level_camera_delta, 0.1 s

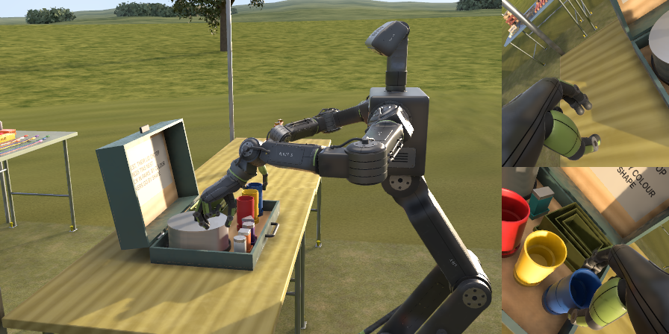R 2 549 1870, 0 100 0, -100 0 -5, 55, tips 15 11 124, 24 80 125, 6 81 125, -10 43 56, -22 42 51. L -99 475 1286, 0 100 0, 100 0 0, 39, tips 15 -20 124, 23 -74 125, 6 -74 125, -10 -40 66, -21 -39 60. Base. Camera 668, 0 24 97, 100 2 0

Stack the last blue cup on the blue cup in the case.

R500503500500500500499t500499500i500501500m500501500r500499500l501499501 L500500500t500500500r500500500l500500500 B500500500
